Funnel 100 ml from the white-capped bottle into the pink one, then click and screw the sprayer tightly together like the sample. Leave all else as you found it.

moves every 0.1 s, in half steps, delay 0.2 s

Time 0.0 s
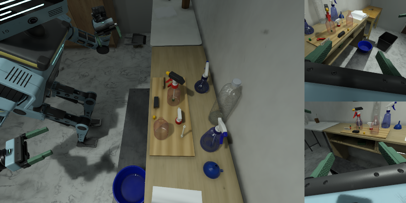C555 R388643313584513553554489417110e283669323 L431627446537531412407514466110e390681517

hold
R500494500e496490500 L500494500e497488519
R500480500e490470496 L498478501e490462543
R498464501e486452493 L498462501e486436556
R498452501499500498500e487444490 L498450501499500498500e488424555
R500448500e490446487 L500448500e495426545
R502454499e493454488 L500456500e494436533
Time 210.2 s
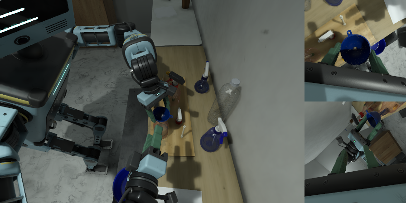C555 R491604301518523596451587488040e413620228 L496637333522594476425501434068e461601418

L497442499497498499500
L496438502489490500500
L494444502479480502500
L490456502466468501500
L486470504455458501500
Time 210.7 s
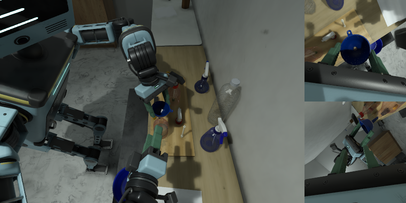C555 R491604301518523596451587488040e413620228 L496626333523594473427499432068e460596418

R499500503 L484478504448454506500
R498500505 L483478505445454508500
R495500515 L483480505444456510500
R494500528 L483480505441458514500
R489500548 L483478505438462517500
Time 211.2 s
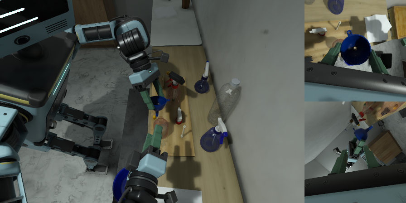C555 R491604301518523596452587488040e413620228 L492617334535578448457465417068e461602433

R488498559502502499500 L482478508437464520500
R487498557 L482478508438468523500
R486498551 L481478506436474524500
R491500536 L482476508435478525500
R495500524 L482478508435482527500e469590509
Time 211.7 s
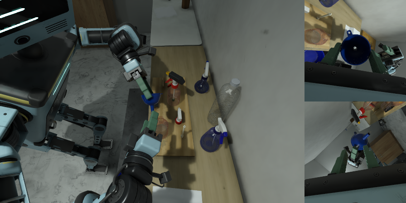C555 R489603313519522596452587489040e414621229 L487611335546549426494419442068e458619445

R498500512 L483480507441486524500e468584500
R499500503 L486482508448488521500e468578490
R499500498501500502500 L490486506463492515500
L494492502478496509500
L498496501491498504500
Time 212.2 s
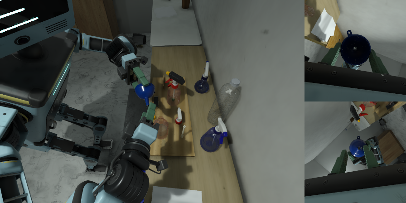C555 R487603319519522596452587489040e416621230 L483605338551516416521402494068e450642446

hold
L500500500
L500502500500500500500
hold
L500500500
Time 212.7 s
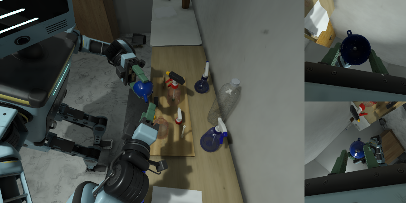C555 R487603319518522596451586489040e416621230 L482604338553509415525403505068e447647445

hold
hold
hold
hold
hold
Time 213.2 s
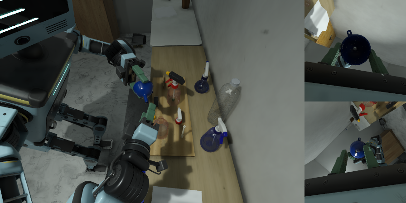C555 R487603319518522596451586489040e416621230 L482604338553509415525403505068e447647445

hold
R498500510499502498500
R495500519
R491498532497506499500
R489500541495508498500
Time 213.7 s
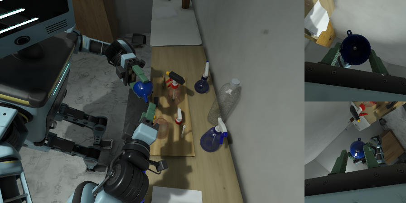C555 R487603320519522596451587489040e416621230 L482604338553509415525403505068e447647445

R488500540495506498500
R490500532
R494500522
R497500514
R499500507
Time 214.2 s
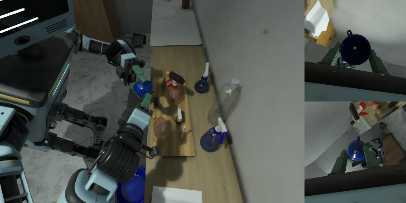C555 R484603329524525594452587489040e418619231 L482604338553509415525403505068e447647445

hold
hold
R500500500500502500496
hold
R500500500500500500496
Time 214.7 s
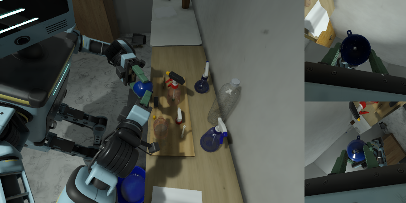C555 R484603331524525594452587489040e418619231 L482604338553509415525403505068e447647445

hold
R500500500500500500496
hold
R499500498500500500496
hold
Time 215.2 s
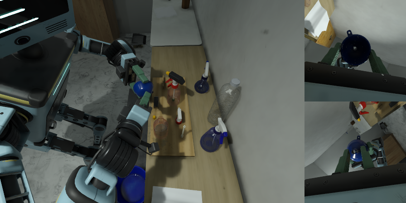C555 R484603331524525594452587489028e418619231 L482604338553509415525403505068e447647445

R500500500500500500496
hold
R500500500500500500496
hold
R500500500500500500496
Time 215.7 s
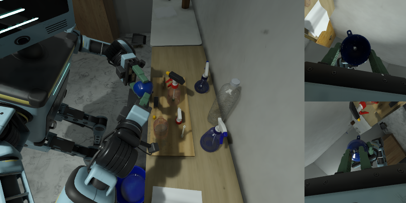C555 R484603331524525594452587489020e418619231 L482604338553509415525403505068e447647445

hold
R500500500500500500497
hold
L500500500500500500497
R500500500500500500497
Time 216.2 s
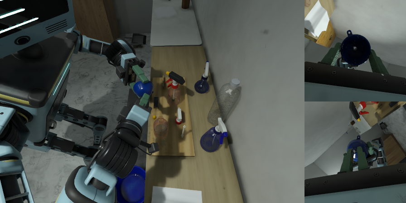C555 R484603331524525594452587489011e418619231 L482604338553509415525403505068e447647445

hold
hold
hold
hold
hold
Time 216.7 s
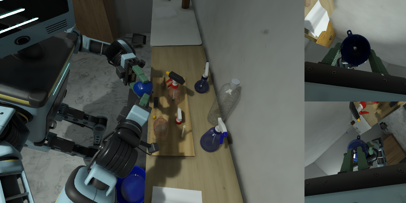C555 R484603331524525594452587489011e418619231 L482604338553509415525403505067e447647445

L500500500500500500525
hold
hold
hold
hold
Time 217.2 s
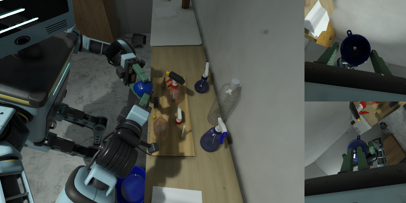C555 R484603331524525594452587489011e418619231 L482604338553509415525403505085e447647445

hold
hold
hold
hold
hold
